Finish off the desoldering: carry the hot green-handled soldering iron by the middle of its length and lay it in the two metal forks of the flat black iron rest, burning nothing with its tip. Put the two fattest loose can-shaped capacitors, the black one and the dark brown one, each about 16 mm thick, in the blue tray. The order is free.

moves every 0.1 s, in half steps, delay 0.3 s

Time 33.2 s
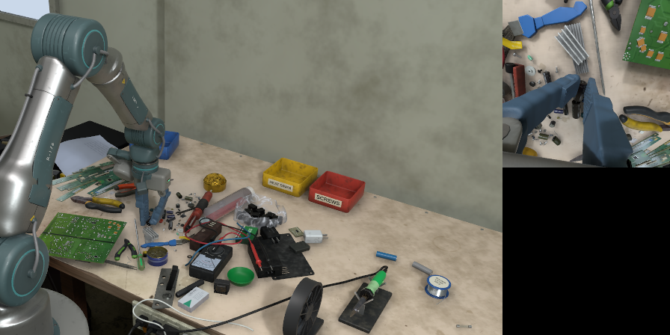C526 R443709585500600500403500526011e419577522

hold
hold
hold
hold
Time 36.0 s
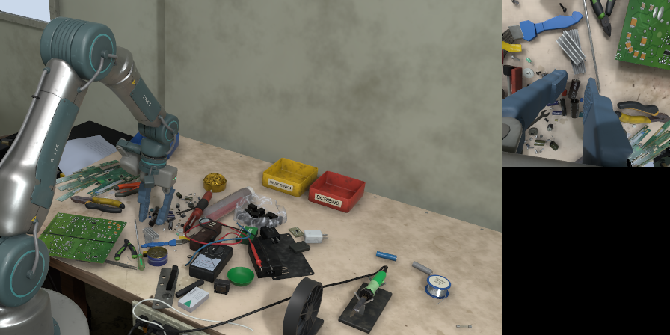C526 R442706584485599491404488526032e423578524

hold
R499498497500500500492
R501498498503500499500
R503498497505502498488
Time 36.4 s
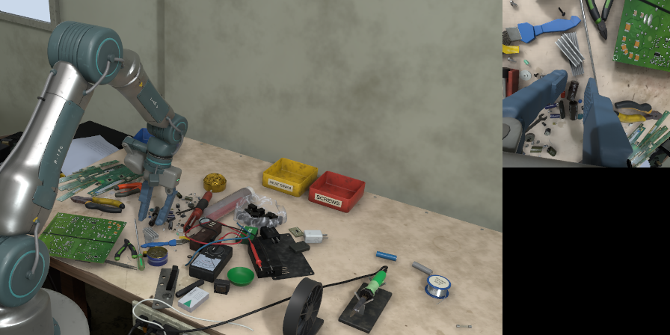C526 R442706583479597488405483526032e425580525

R505498498512504496500
R508500496517506496500
R506504496515506495500
R505506498510504497500
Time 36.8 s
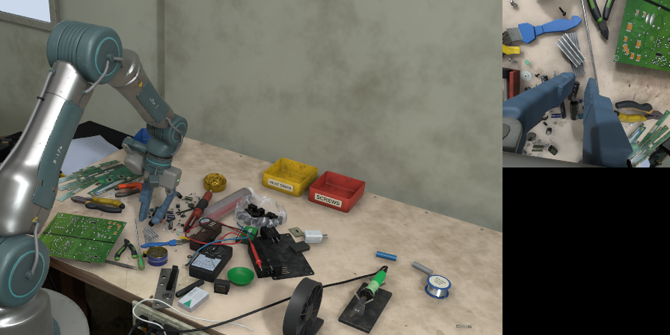C526 R442706583480597490405483526020e425580525

R503508499507502498500
R501508498
R499508497
R498508499
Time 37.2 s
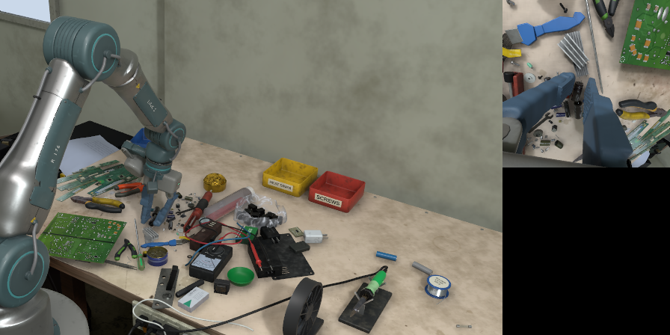C526 R444707583482598500406483528020e425577521

R498510499
R499510497
R499498497
hold
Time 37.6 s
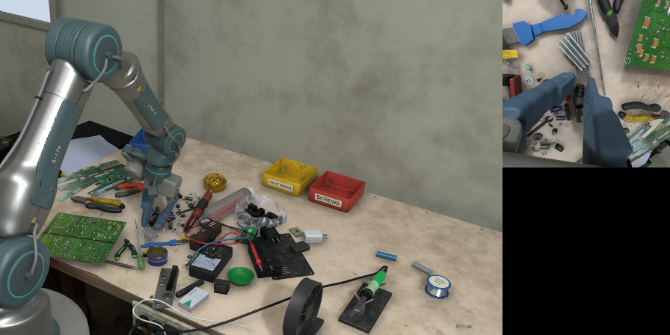C526 R444709583482598501406483528020e426578522

hold
hold
hold
hold
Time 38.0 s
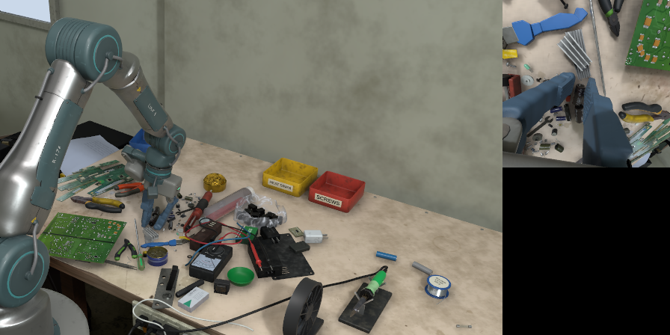C526 R444710583482598501406483528020e426578522

hold
R499500497500500500490
hold
hold
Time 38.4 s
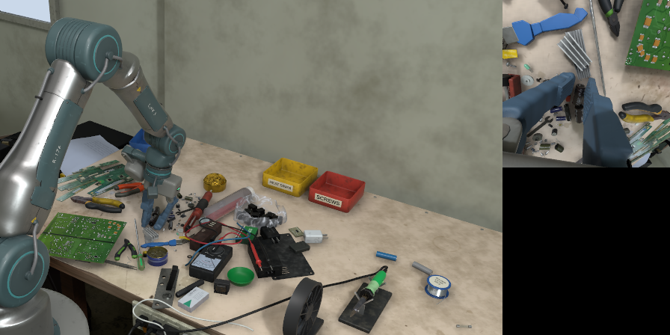C526 R444710583482598501406483528020e426578522

hold
R499500497498502499494
hold
R499500497500500500500
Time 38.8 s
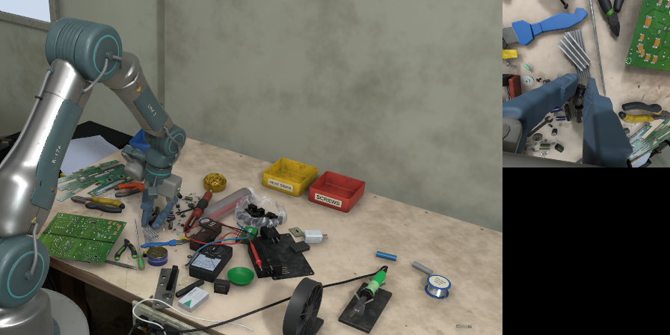C526 R444710583482598501406483528014e426578522

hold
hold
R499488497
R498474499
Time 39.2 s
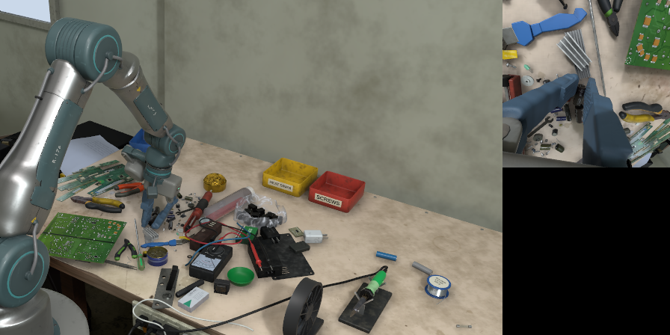C526 R444710583482598501406483529014e426578522

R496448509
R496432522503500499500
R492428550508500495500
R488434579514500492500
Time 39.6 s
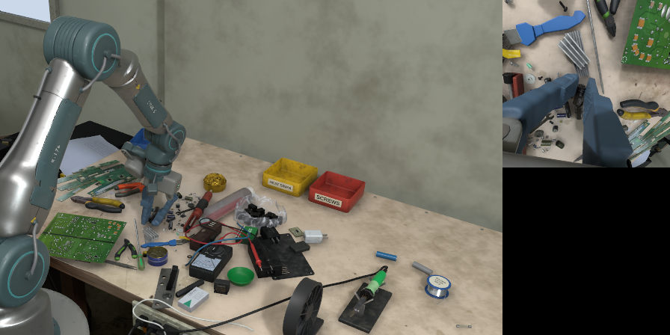C526 R444706583482598501406483529014e425577521

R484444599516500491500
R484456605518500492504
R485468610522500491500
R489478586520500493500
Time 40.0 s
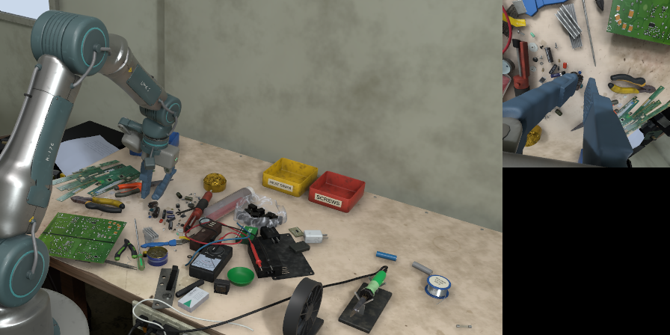C526 R442692596486599507405485528014e421574518

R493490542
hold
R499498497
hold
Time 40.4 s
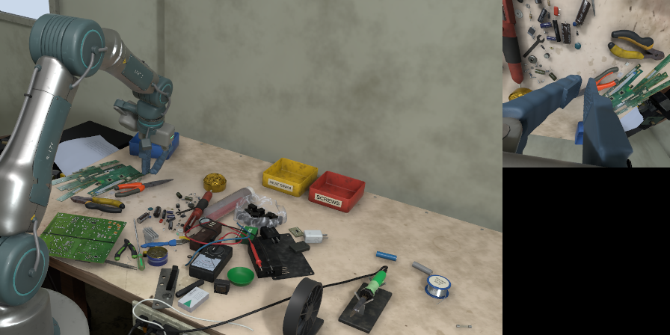C526 R440687615492598519404487526010e418577524

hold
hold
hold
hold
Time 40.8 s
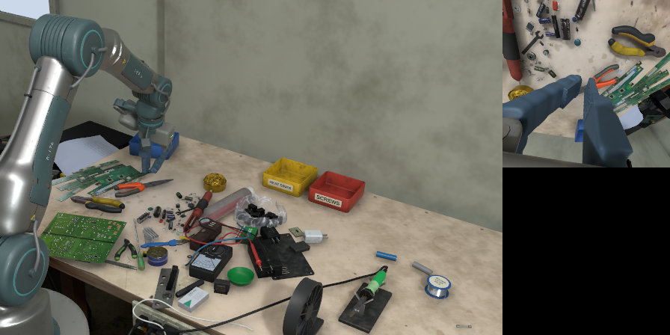C526 R439687616492598520404487526010e418577524

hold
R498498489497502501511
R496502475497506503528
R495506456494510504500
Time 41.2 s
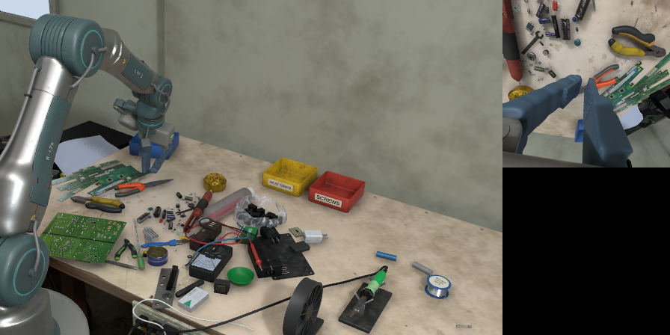C526 R439687616492598520404487526010e418577524

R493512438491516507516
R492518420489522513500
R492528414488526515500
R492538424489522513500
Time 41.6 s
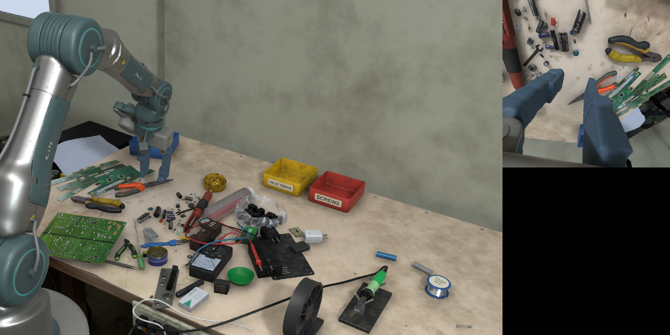C526 R439688610490598517406485531041e418576522

R493548444490514509500
R496548466494508504500
R497538480
R498522489
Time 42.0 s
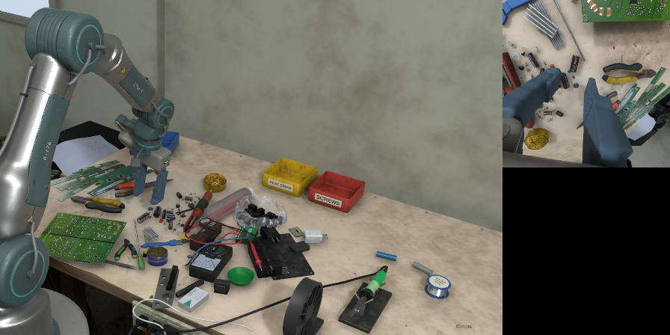C526 R437695594483598512414480547042e419573517

R500506496500500500500
R499500497
hold
hold
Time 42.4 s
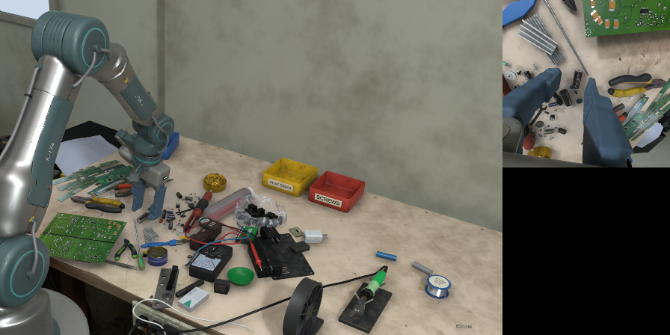C526 R437703590483598511415480549042e421575519

hold
R499498497499498502486
R500498496497496503500
R500502494492494505479
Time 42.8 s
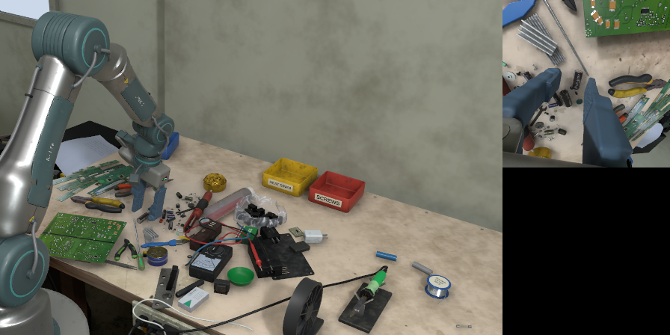C526 R437703590482598510416480549042e421575519

R498504493486488508500
R499506491484488509500
R500506494487490506500
R500508494492492504500
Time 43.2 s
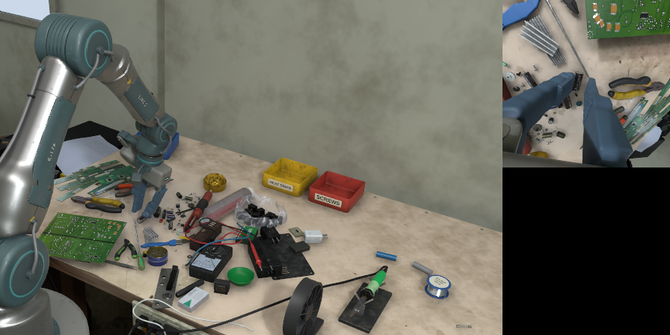C526 R437704590479598506414479547021e422576520

R498508495
R499508497
R499508497500500500500
R498510499
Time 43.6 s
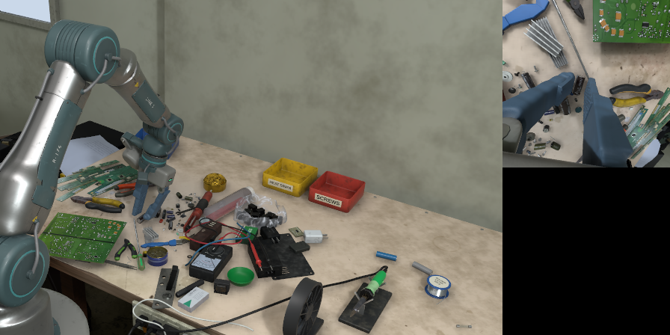C526 R437706589475597496412479543021e424580525

R498510499
R499510497
R499508497
R499508497
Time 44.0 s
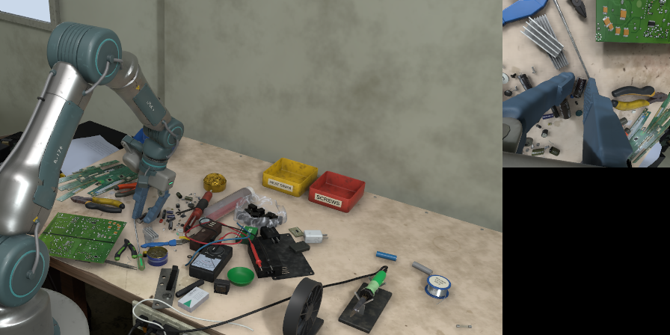C526 R437708589475597496412479543021e425581526

R499498497
hold
hold
hold
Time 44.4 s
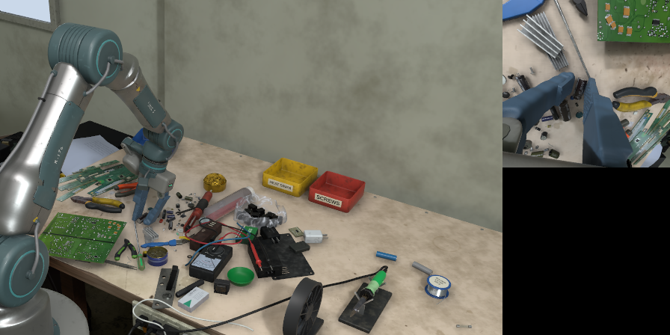C526 R437709589475597496412479543021e425582527

hold
hold
hold
R498500499500500500488
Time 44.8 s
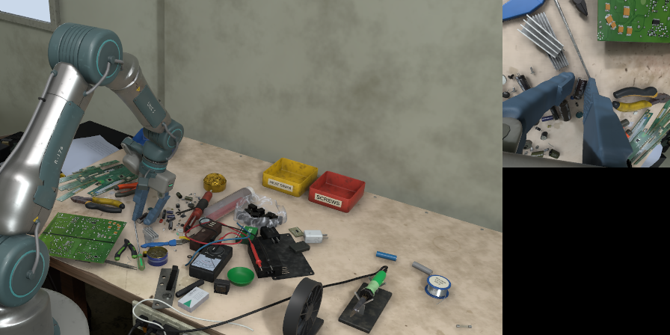C526 R437709589475597496412479543021e425582527

hold
hold
hold
hold
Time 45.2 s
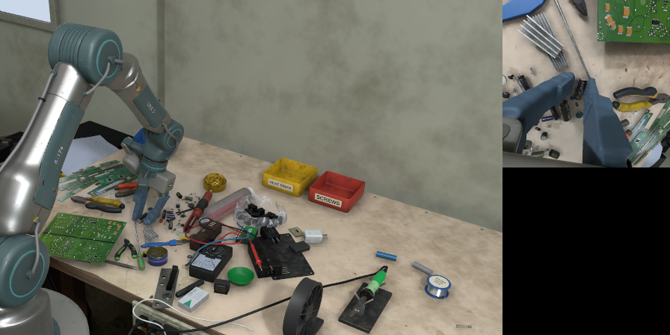C526 R437709588475597496412479543020e425582527

hold
R499488497
R500472500
R498446510503500499500
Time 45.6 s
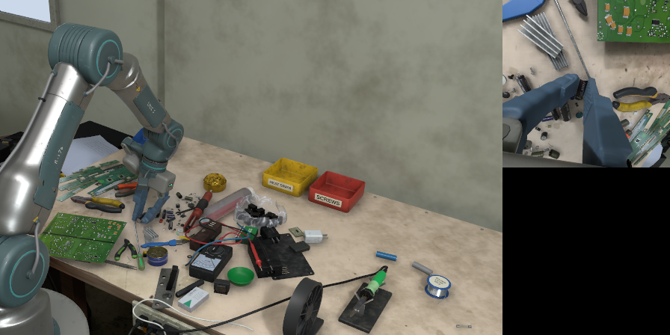C526 R437709589475597496412479543014e425582527

R496428526503500497500
R493424557509498493500
R493434587515498489500
R492446606520498486500
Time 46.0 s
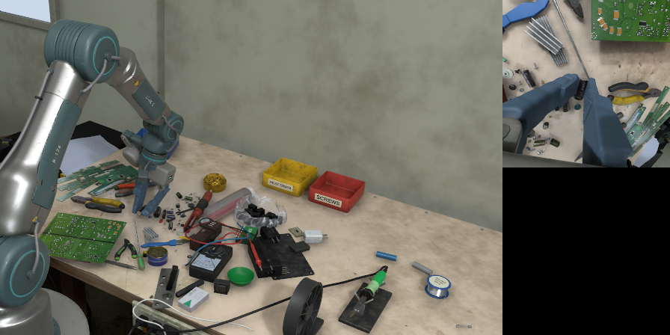C526 R437702590476597497412479543014e424580525

R492458612523498485500
R491470616525496484500
R490480618528496483500
R491488621530496482500
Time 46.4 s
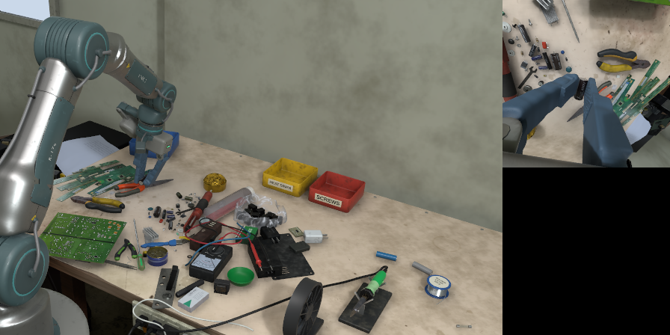C526 R436689609484598506410483539014e420579525

R491494621530494482500
R490496622530494482500
R490496622532494482500
R490496622534494483500
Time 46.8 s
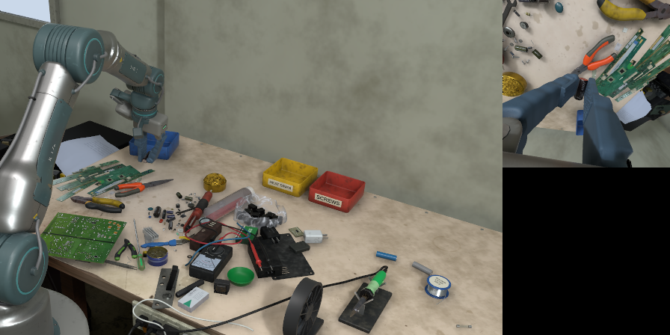C526 R434686634495597524407487534014e416584532

R490494622534492483500
R490494622533492485500
R491496621533492485500
R492502619533492485500
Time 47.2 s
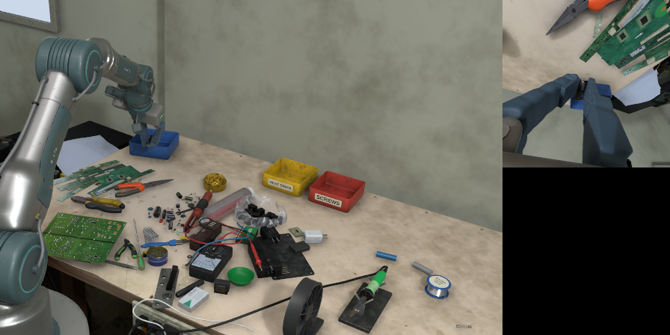C526 R432685660505590544404492527014e413592542

R494508613530492488500
R496520595523494489500
R502528574517496494500
R503526548512498496500
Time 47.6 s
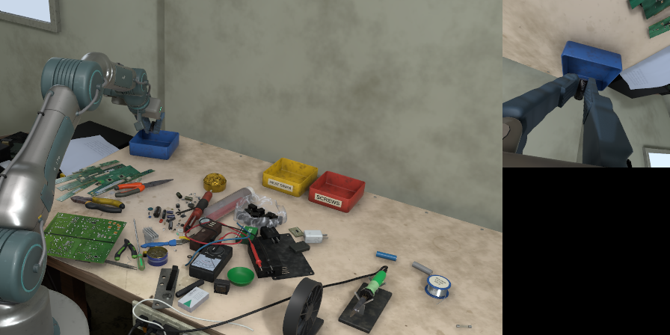C526 R430685685511577562402498520014e411606552

R505518526
R501508509
R500500500503500499500
hold
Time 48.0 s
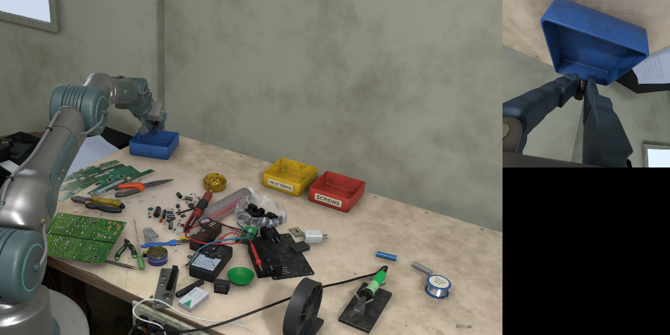C526 R431691699512570570402500518014e410623561

R500498496
R499500497
R500510500
R499520502
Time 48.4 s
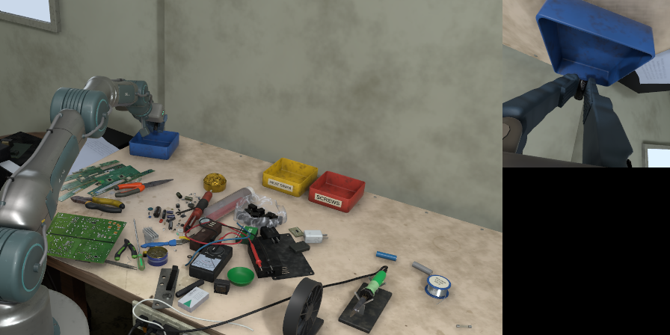C526 R431691700513569571402500518014e410626561

R500536504
R500546504
R499550502
R499538497
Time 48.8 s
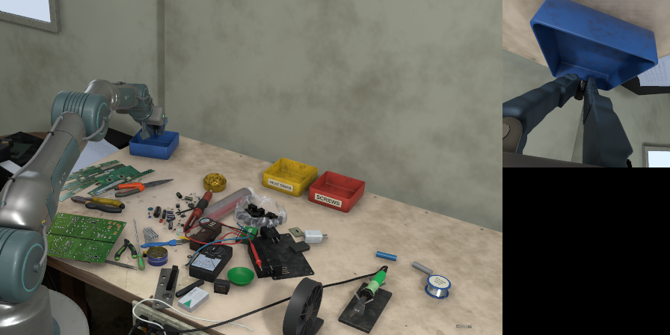C526 R431695701513570571402500518014e411628562

R498520495
R500506496500500500510
R499498497500500500507
R499498497
